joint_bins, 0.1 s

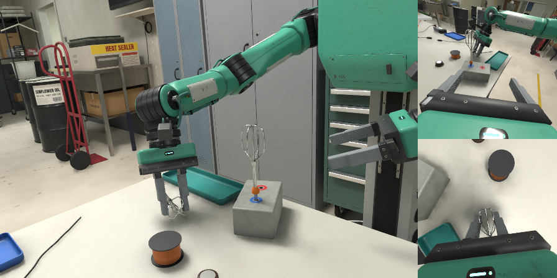R joints 72 -2 -57 31 -114 75 -52, 820 8 26, 13 32 -94, 97 -23 6, 31. L joints 23 57 -29 113 -83 35 -37, 596 215 133, 52 -79 -31, -83 -55 0, 108. Torso joints 591. Camera 1069 521 329, -53 -79 -29, -81 58 -9

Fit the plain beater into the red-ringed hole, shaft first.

127 132 132 140 126 132 134 0 128 128 128 128 128 128 128 251 128
